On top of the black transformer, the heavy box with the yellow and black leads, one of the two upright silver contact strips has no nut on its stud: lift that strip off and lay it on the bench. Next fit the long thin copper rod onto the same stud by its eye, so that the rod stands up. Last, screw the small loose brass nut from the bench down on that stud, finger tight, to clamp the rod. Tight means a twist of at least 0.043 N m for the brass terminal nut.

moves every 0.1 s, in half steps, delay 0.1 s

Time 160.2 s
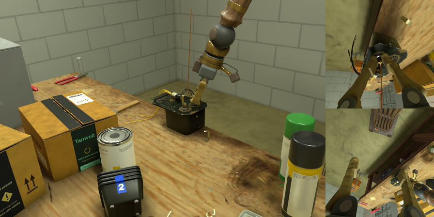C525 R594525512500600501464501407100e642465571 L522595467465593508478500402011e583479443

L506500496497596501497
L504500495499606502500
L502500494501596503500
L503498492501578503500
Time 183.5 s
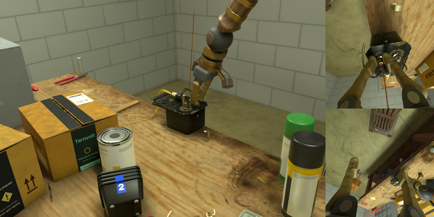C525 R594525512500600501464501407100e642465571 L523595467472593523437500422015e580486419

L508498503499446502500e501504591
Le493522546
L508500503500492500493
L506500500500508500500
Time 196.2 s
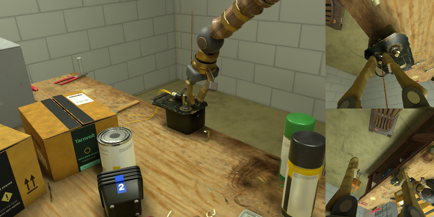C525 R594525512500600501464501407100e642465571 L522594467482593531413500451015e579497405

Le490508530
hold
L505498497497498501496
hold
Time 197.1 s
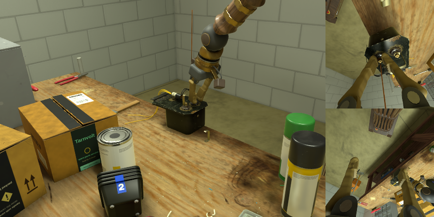C525 R594525512500600501464501407100e642465571 L523594467478594527421500438011e580492409

hold
L504498499
L504500499
L504502499
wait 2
L505500497
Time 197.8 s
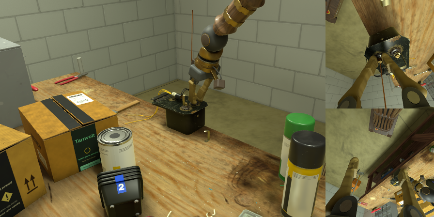C525 R594525512500600501464501407100e642465571 L522594467478594527421500438011e579493409

hold
L507502498
hold
hold
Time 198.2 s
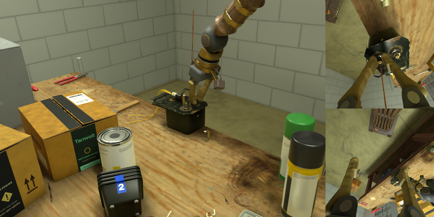C525 R594525512500600501464501407100e642465571 L522594467478594528421500438011e579493409

hold
L504500499
hold
hold
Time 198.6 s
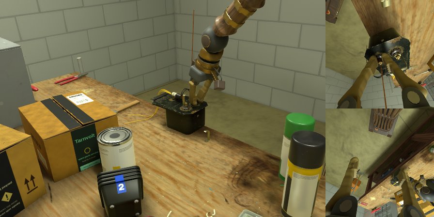C525 R594525512500600501464501407100e642465571 L523595467478594527421500438011e579493410

hold
hold
hold
hold
L504500499
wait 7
L504500499
L504502499
hold
hold
hold
hold
hold
hold
L504500499
L504498499
L504494499
L504492499500500500504
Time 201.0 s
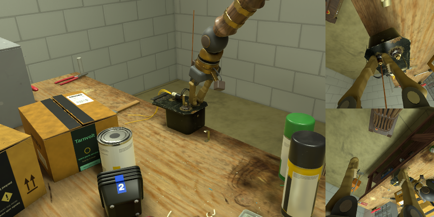C525 R594525512500600501464501407100e642465571 L523595467478594528421500438011e579493410

L504488499
L505488497
L505490497
L504492499
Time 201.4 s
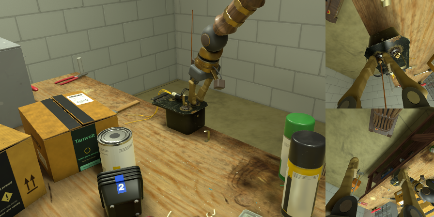C525 R594525512500600501464501407100e642465571 L523594467479594528421500438015e579493409

hold
hold
hold
L504498499499500502494
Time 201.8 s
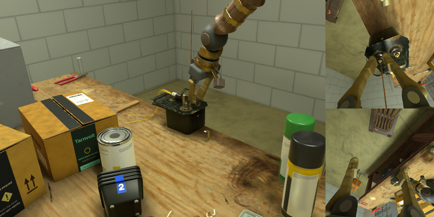C525 R594525512500600501464501407100e642465571 L522593467479594528421500438015e580492409

hold
hold
hold
hold
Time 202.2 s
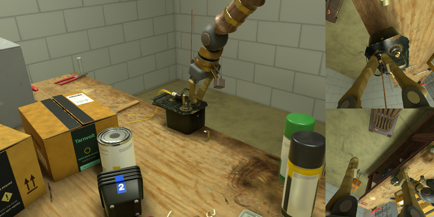C525 R594525512500600501464501407100e642465571 L522594468478594528421500438009e580492409

hold
L505498497
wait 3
L505500497
hold
L505502497
L505504497
hold
L505504497
L504504499
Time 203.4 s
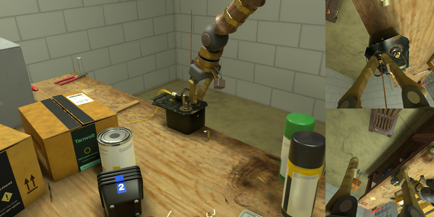C525 R594525512500600501464501407100e642465571 L523594467478593528421500438009e580492409

L504504499
L504504499
L504504499
hold
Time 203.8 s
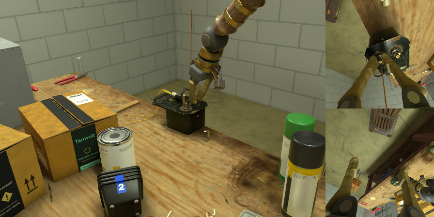C525 R594525512500600501464501407100e642465571 L523594467478594528421500438010e579493409

L505504497
hold
hold
hold
